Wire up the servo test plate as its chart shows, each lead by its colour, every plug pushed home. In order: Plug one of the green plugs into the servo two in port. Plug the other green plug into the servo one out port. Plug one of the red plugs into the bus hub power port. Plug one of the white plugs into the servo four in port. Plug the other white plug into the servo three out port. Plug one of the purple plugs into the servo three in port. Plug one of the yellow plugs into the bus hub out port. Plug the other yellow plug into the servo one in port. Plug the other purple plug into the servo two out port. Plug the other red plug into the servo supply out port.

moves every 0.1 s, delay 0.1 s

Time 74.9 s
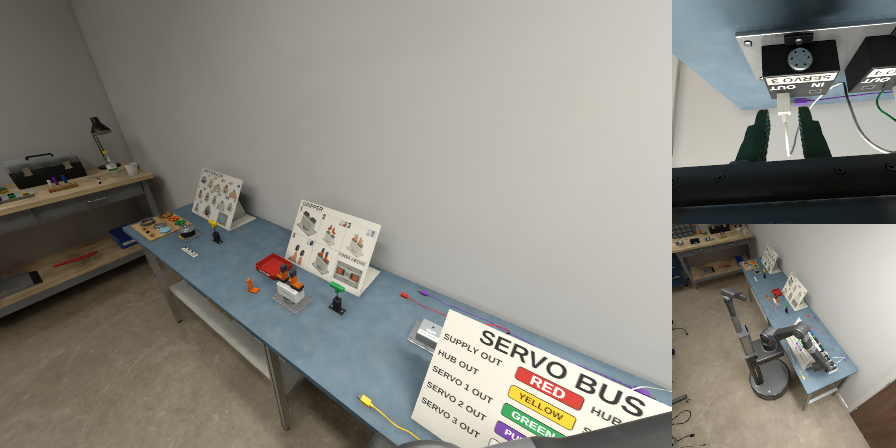C529 R688664298542565563417501555027e613545270

R474494495486471506500
R473496499485472508500
R474498504484473509500
R477498508483474509500
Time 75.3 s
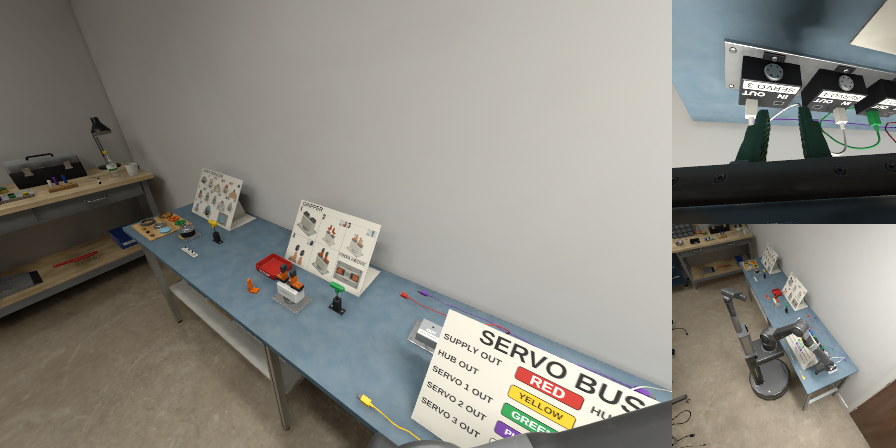C529 R678662296513578561402499521027e612543273

R481498511481475507500
R486498514479476505500
R494497518477477501500
R502496521476478497500
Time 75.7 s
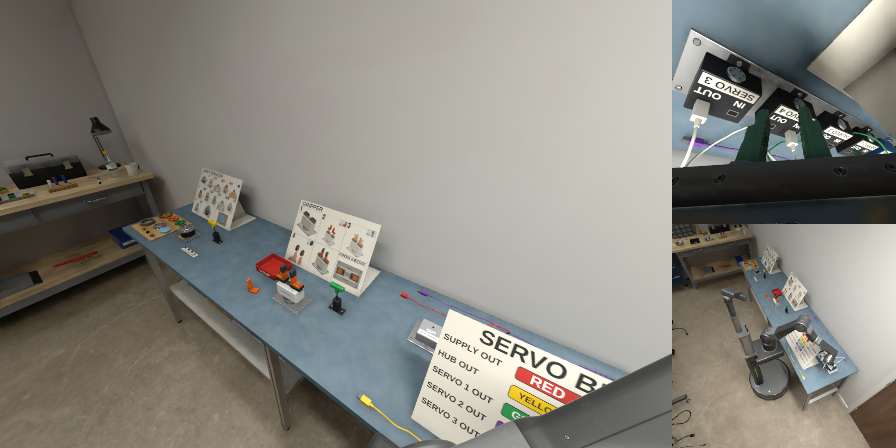C529 R670661300485592535402489485027e611543285

R510495525477480492500
R516494528478481488500
R521493530479481485500
R526493532480482483500
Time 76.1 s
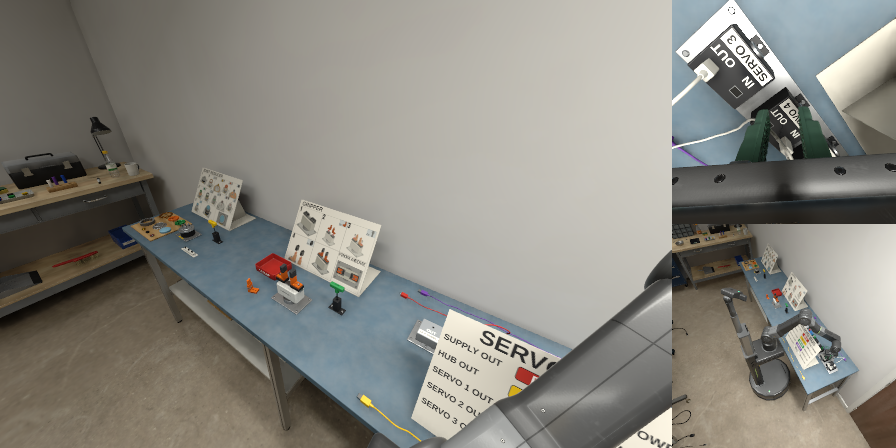C529 R676659312492599492411490456027e607545307

R529493533481483482500
R531493535482483481500
R531494537483483479500
R530497539484483479500
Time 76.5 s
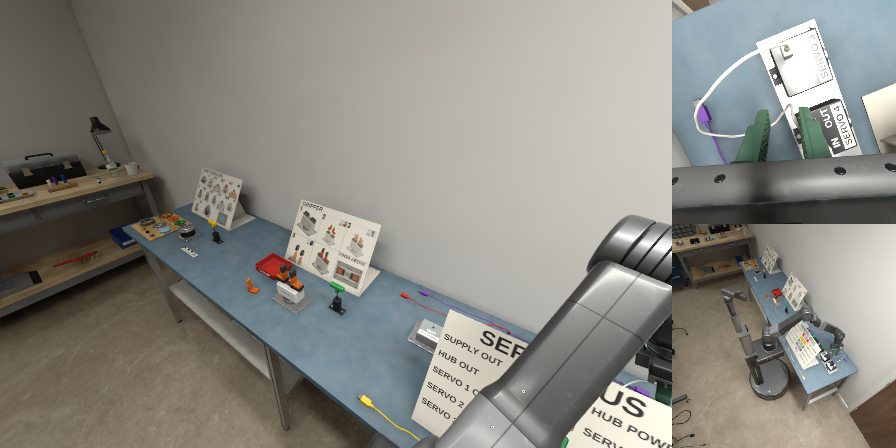C529 R688656324520593468421495438027e605549318

R525501541485483479500
R519505540486484479500
R513509531487488481500
R509511520488492483500
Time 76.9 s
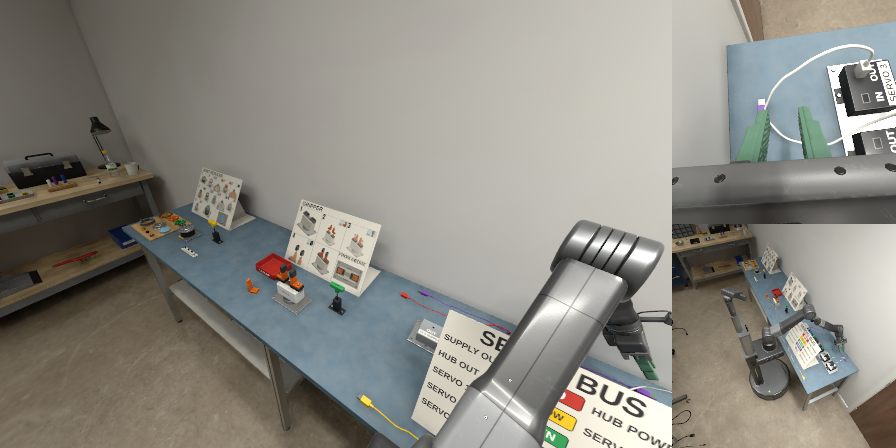C529 R700656342555572457438500421027e605559330

R506509509491496486500
R503505501494499491500
hold
hold
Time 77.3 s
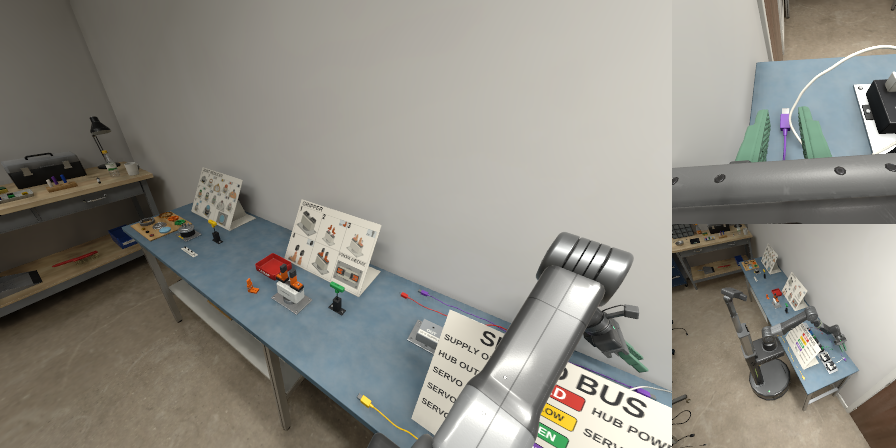C529 R703660347570553452444500417027e607568335

R499499500500500499500
hold
hold
R510512499502491503486
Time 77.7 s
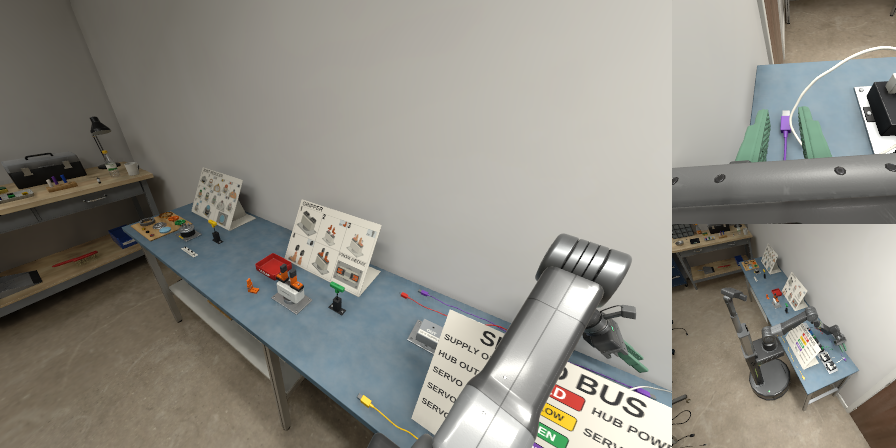C529 R703660347571551452444500417027e608568336

R520524499504482507500
R522529498504482509500
R518530498504485508500
R512526498503490505500
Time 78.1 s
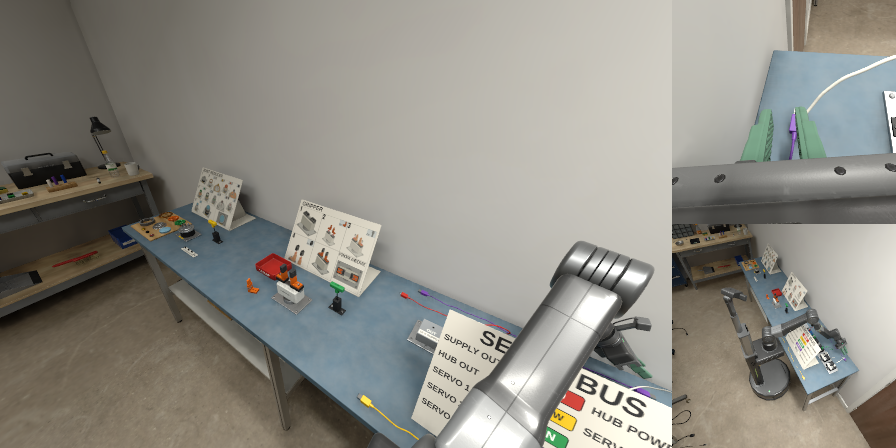C529 R710669347574559468461500408013e613570331

R507519497501496503500
R503511496500500501500
R500505495500503498515
R498501493499508495500
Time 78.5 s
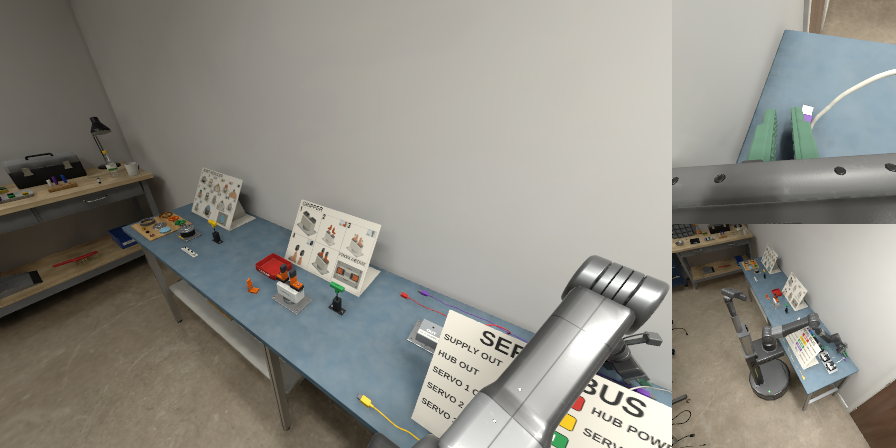C529 R714678346573563475468500405013e618576328

R497499491497512493500
R496499491497513493500
R495500492497511493500
R496501495497507495500
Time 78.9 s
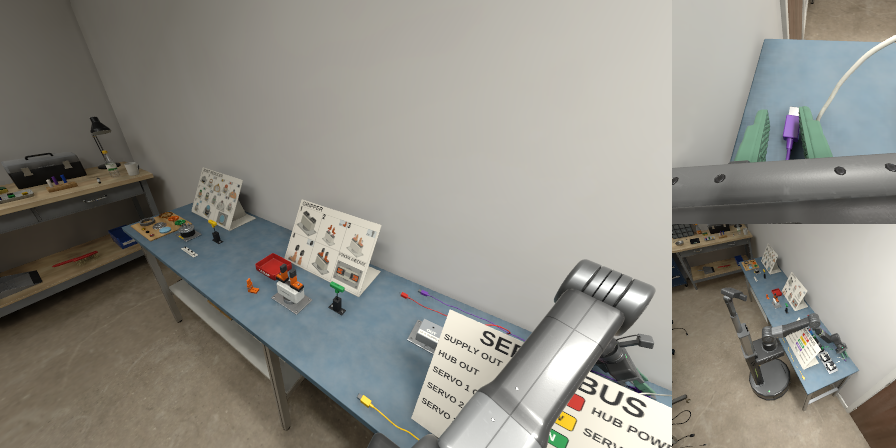C529 R713679342573555461452500412028e618581332

R497502498498504497500
R498504500
R498507500
R499506499
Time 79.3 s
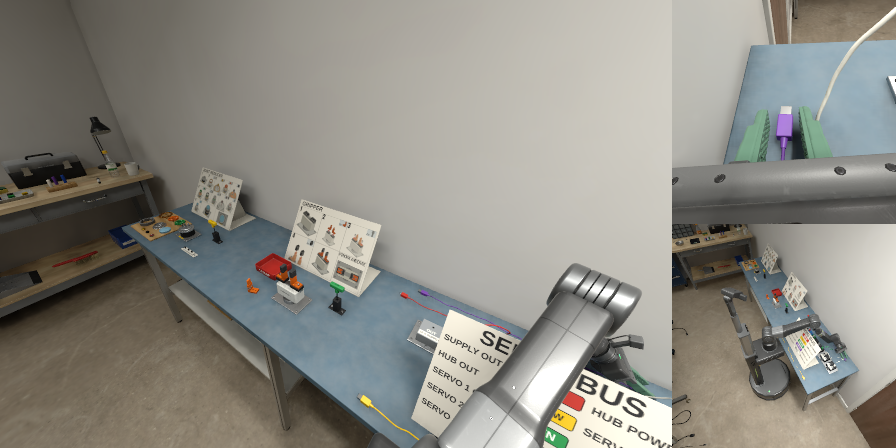C529 R713680341573551455448500415028e618584333

R499504499
hold
R499499500
hold
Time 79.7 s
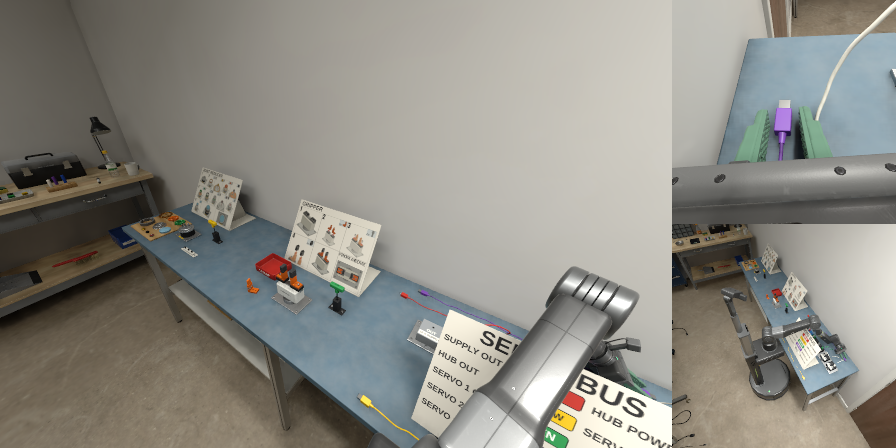C529 R713683341573551455448500415028e618586333

hold
R499499500500500500471
hold
hold
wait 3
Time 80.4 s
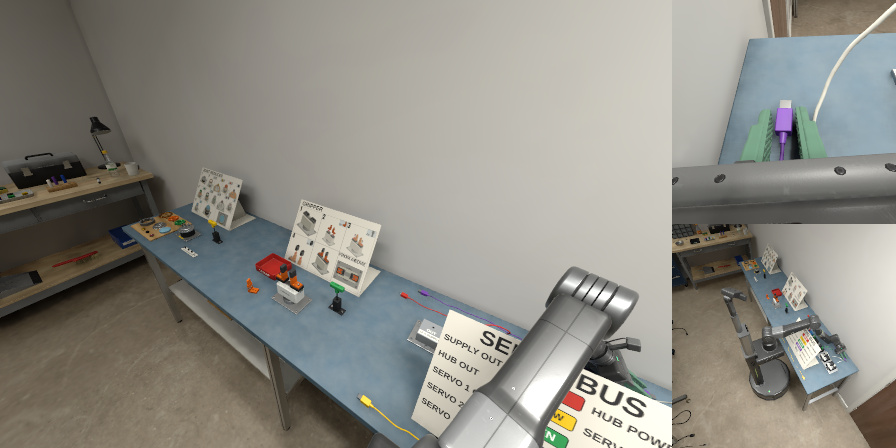C529 R713682341573551455448500415015e618586334

hold
hold
R497493501
R495488502501500501500
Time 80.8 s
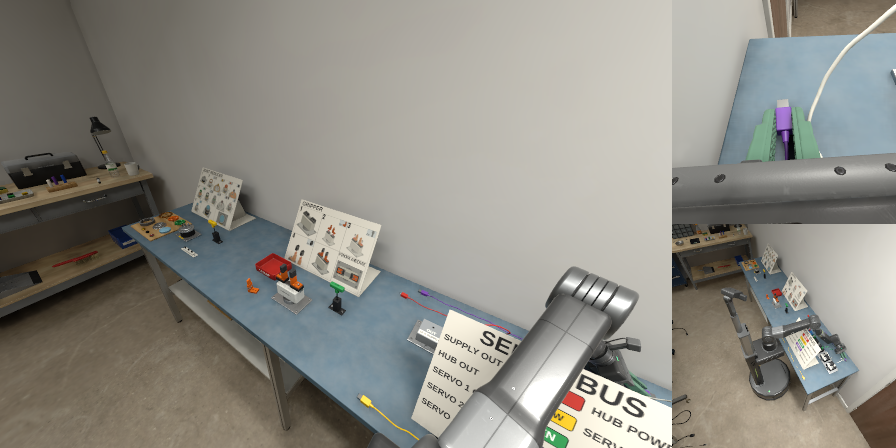C529 R713682341573552455448500415015e618586333

R494489501506501508500
R494492500510501516500
R496490499514500517500
R497488499516501516500
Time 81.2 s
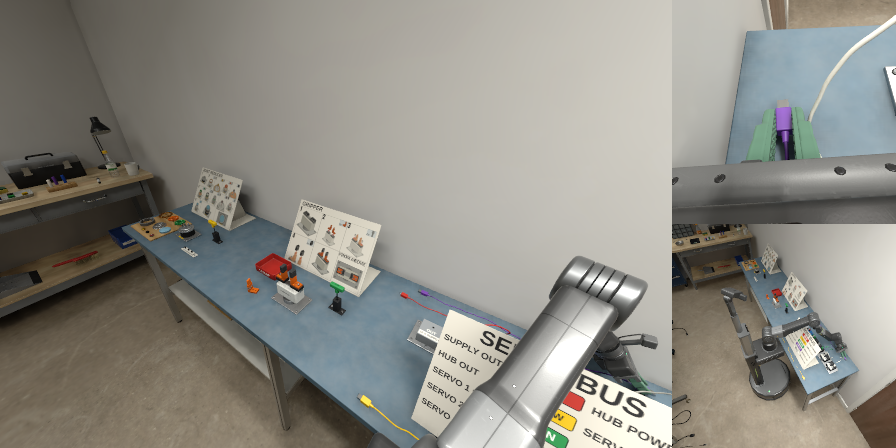C529 R711678342564567461447501415015e616579332

R498486498517502514500
R498484498518503513500
R497480497519504512500
R494476498520505511500
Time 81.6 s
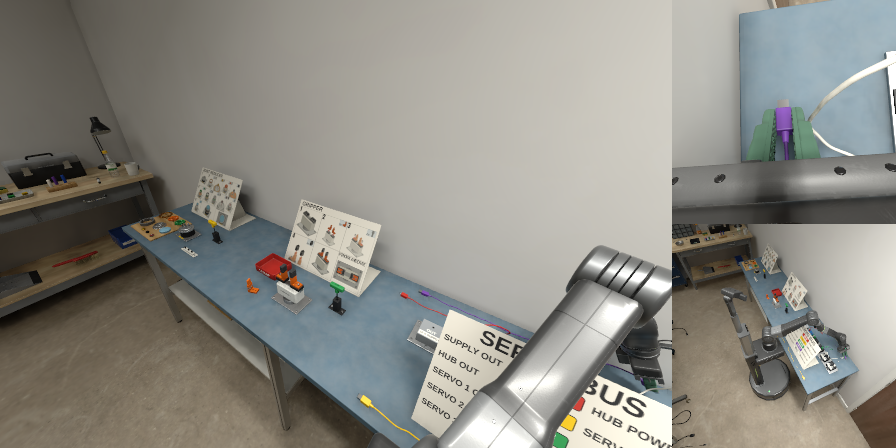C529 R710671341545588484442515420015e614566324

R488471497521508511500
R481467495523511512500
R475466486524515514500
R469470475524519516500
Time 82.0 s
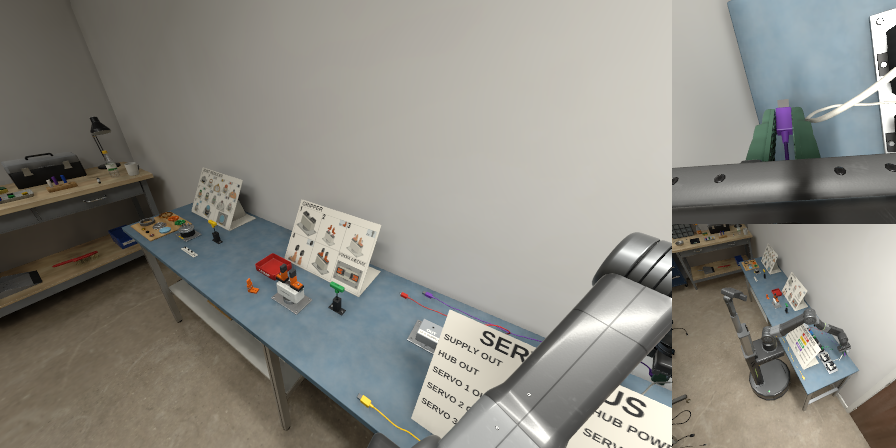C529 R703657338529595510427528438015e610552312

R465480467522524517500
R463490464519527518500
R467502465517531517500
R475512468516534515500
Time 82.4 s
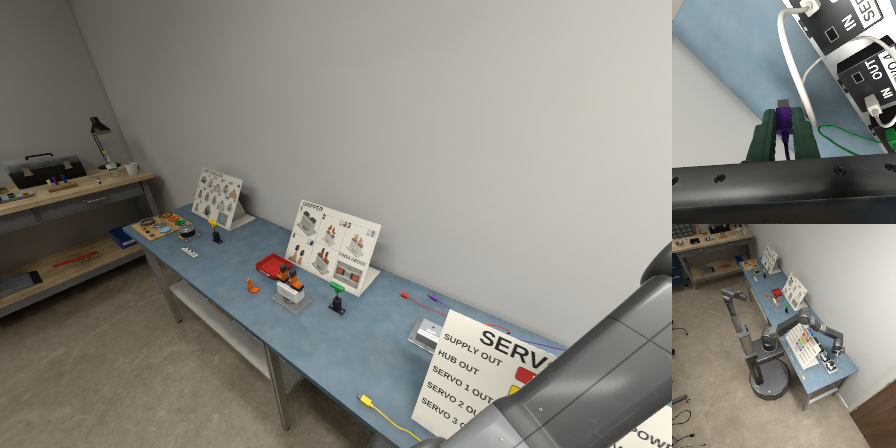C529 R691652325515594530406523475015e607543301

R485518472515536511500
R494521476514536508500
R499520481512534506500
R501519486509531505500
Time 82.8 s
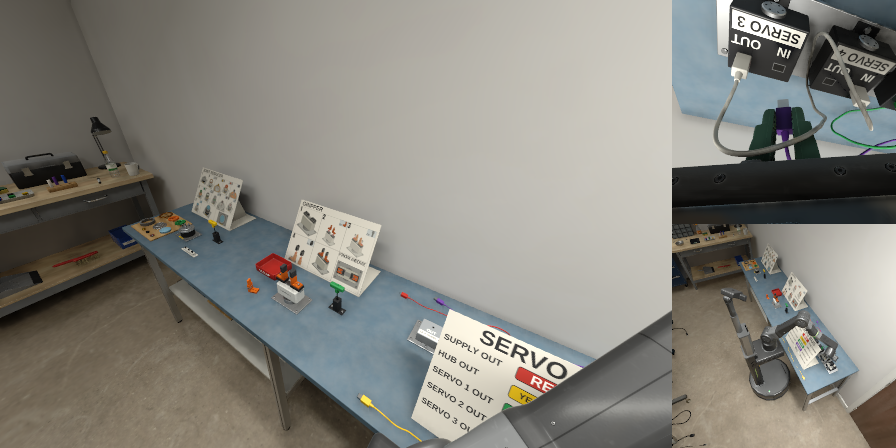C529 R686660314521588542406507532015e608541291

R500514492506522503500
R500509497504513501500
R500503499502506500500
R499500499
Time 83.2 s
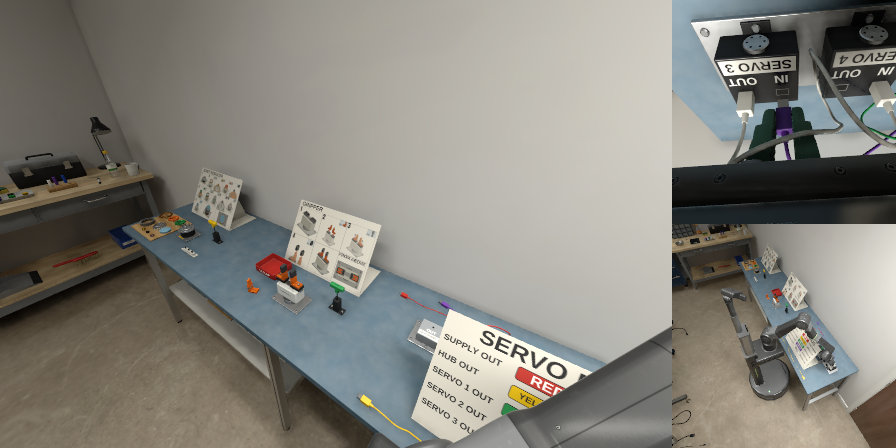C529 R687666311530586542419499559015e610543289

R499499499500500500500
hold
hold
hold
R498502500
